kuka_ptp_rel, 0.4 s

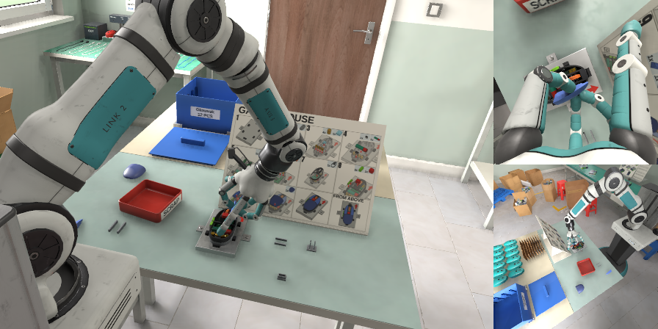R joints 32 41 99 31 55 24, 544 -176 60, 7 46 -89, 22 -87 -43, 13, tips 0 -14 132, 97 -32 142, 8 12 132, -8 12 133, -89 -29 145. Torso joints 686. Base. Camera -242 -345 659, 85 16 -50, 22 -97 7

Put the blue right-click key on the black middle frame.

PTP_REL {A1 0.89, A2 0.04, A3 2.02, A4 3.27, A5 -3.17, A6 -6.21}
GRIP(0.0)
